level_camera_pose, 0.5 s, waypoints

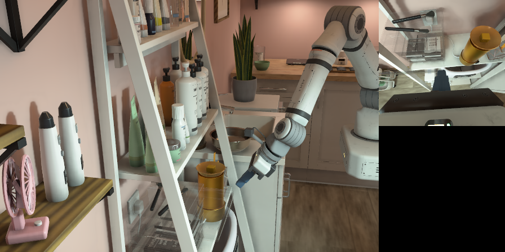R 143 583 1110, -59 79 17, 27 0 96, 0. Camera 813, -1 33 94, 100 2 0
R536646528441579517527500596000

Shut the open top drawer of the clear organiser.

R534657515439577518528500596000
